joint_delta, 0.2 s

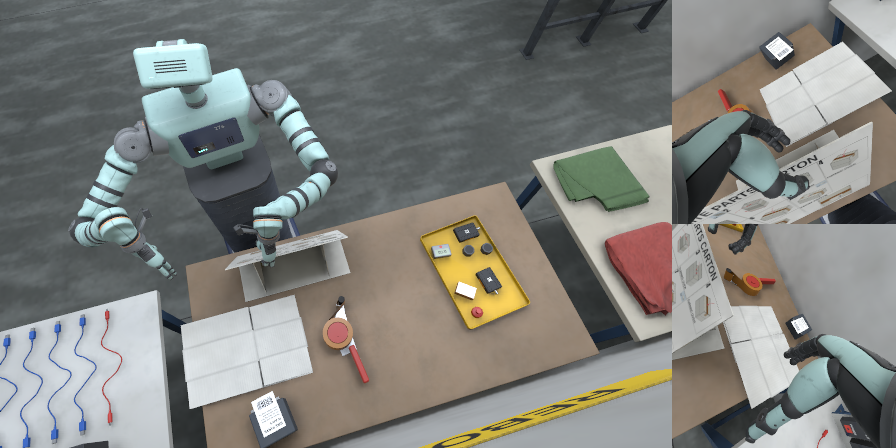R joints 43 56 -6 121 124 -139 80, 418 -261 380, -16 -6 -98, 91 36 -18, 81, tips 13 -10 103, 18 89 104, 3 90 105. L joints 70 28 -39 88 113 -128 116, 481 21 335, -48 -27 -84, -87 -1 50, 43, tips 12 -12 104, 18 -67 105, 4 -67 105. Torso joints 330. Base. Camera 995 89 1480, -41 15 -90, 38 93 -2

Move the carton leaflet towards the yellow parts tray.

R497501504500501500497500t500500500i500500500m500500500 L502498498499500500503501t500500500i500499500m500500500 B510553475
